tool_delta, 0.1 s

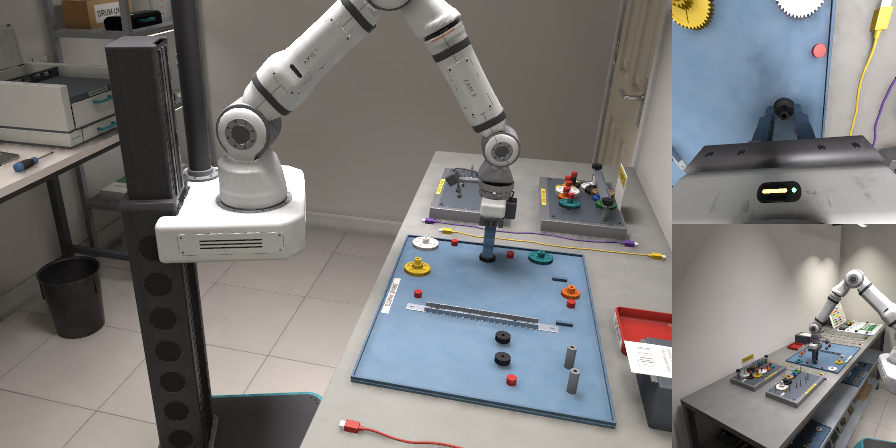R 317 582 1137, -1 100 0, 28 0 96, 27. Base. Camera 615, 0 42 91, 100 0 0

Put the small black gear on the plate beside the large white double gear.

R499500500500500500473 B500500500
